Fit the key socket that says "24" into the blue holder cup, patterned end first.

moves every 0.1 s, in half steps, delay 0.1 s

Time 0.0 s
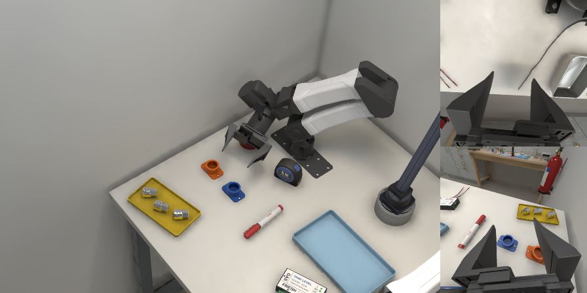C550 R522867554446531422418461541075 L592869413500600500560500420075

hold
R498500498504498501500
R491500496511496504496
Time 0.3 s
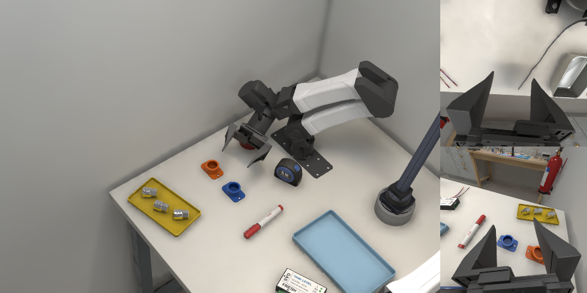C550 R522867554446531422418461541075 L592869413500600500560500420075

R482498492522494505500
R475500487531492509500
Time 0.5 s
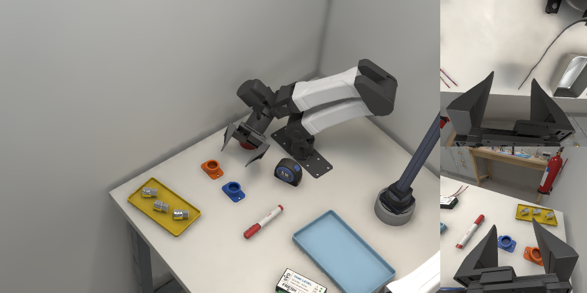C550 R521867553447533422418458538071 L592869413500600500560500420075

R470500486538490512500
R468500487540488511496
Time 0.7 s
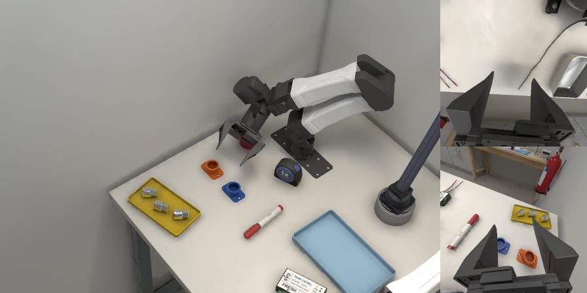C550 R518867552448540424418452531071 L592869413500600500560500420075

R468500487540486511500
R470502486539486510497
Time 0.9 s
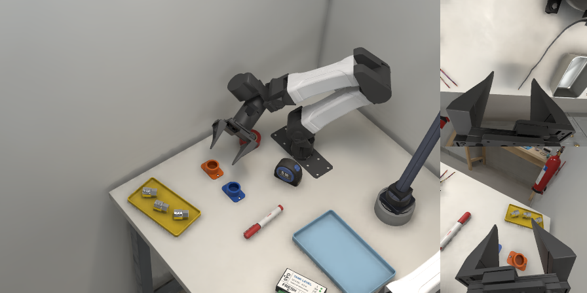C550 R515867551449547428419445521067 L592869413500600500560500420075

R470502486540488511500
R470502486540488511500
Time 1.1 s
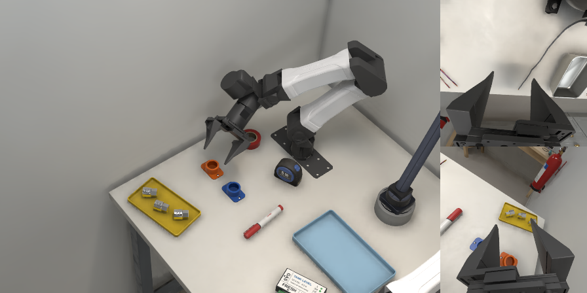C550 R512867549450554433421440511064 L592869413500600500560500420075

R470502486539486510500
R470504486541486509496
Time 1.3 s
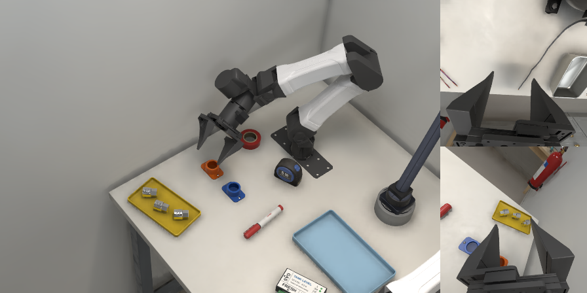C550 R509866548449560438424435500064 L592869413500600500560500420075

R473506488541486507500
R473506488541486509497
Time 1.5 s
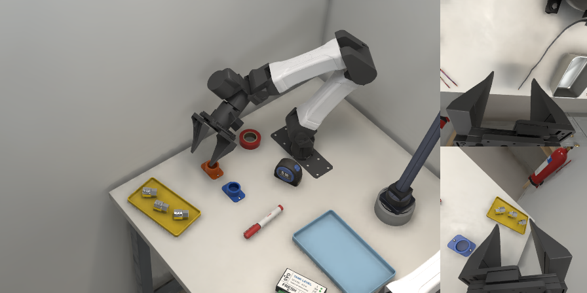C550 R506866546449566444426433489060 L592869413500600500560500420075

R473506488541486509500
R473506488541486509500
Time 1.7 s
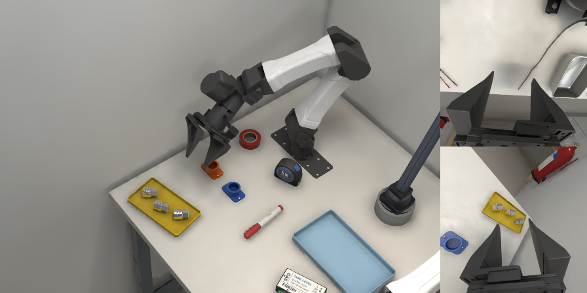C550 R502866545449570451430433477057 L592869413500600500560500420075

R473508488541486507500
R473508488541486507495
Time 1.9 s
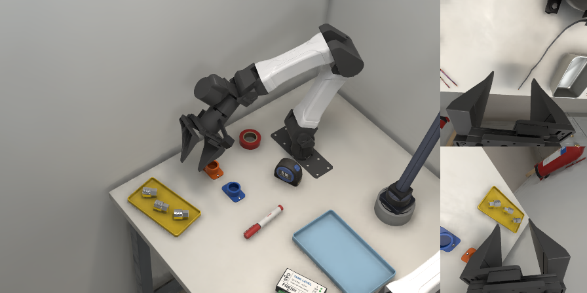C550 R499867544448575459433434466057 L592869413500600500560500420075

R473506488541486509500
R471504488541486511500
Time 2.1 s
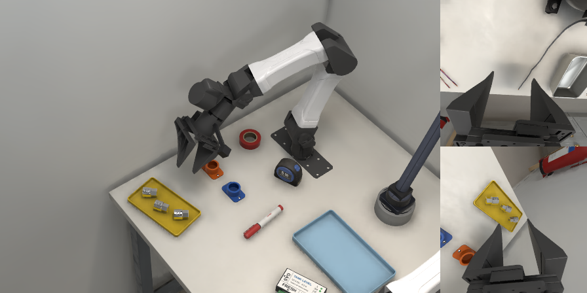C550 R496867542447578466436437455052 L592869413500600500560500420075

R473506488541486511500
R471506488541486509496
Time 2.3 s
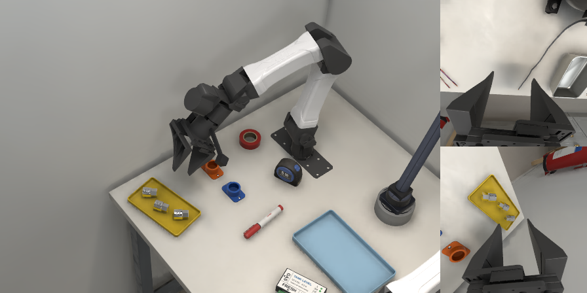C550 R493867541444579474441441445052 L592869413500600500560500420075

R471508490543486509500
R471506490541486509497
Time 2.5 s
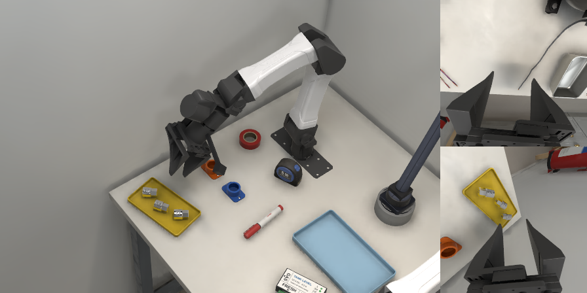C550 R490867540442580482445446436048 L592869413500600500560500420075

R473506490543486509500
R473506490543486509500
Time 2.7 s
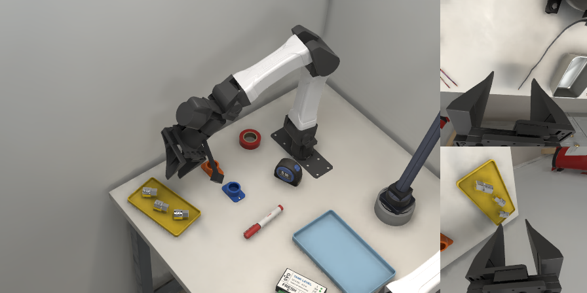C550 R486868538439579490450453428045 L592869413500600500560500420075

R473508490543486509500
R471506490543486509495
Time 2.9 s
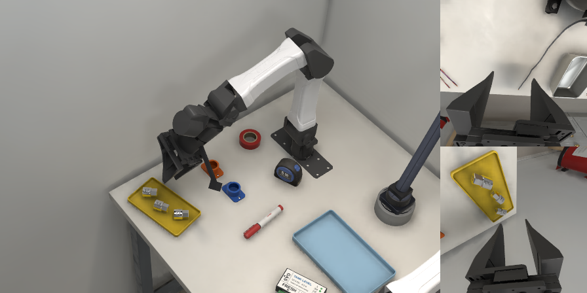C550 R483868537437577498454461420045 L592869413500600500560500420075

R472506492543486509500
R472506492543486509500
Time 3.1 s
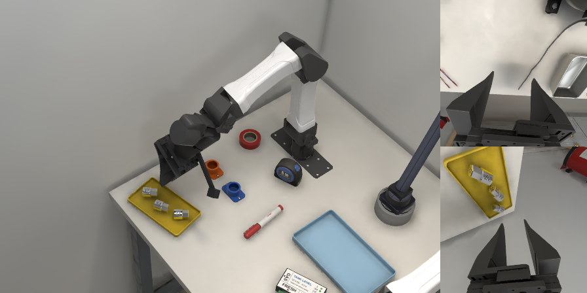C550 R480868536434575506459470414040 L592869413500600500560500420075

R478508493540486505500
R485508497533488503500
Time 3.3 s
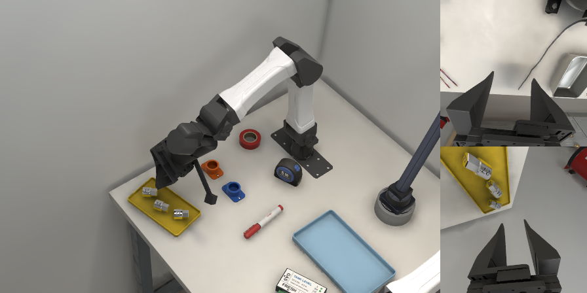C550 R476868534430570512463478410040 L592869413500600500560500420075

R492508502525492501500
hold
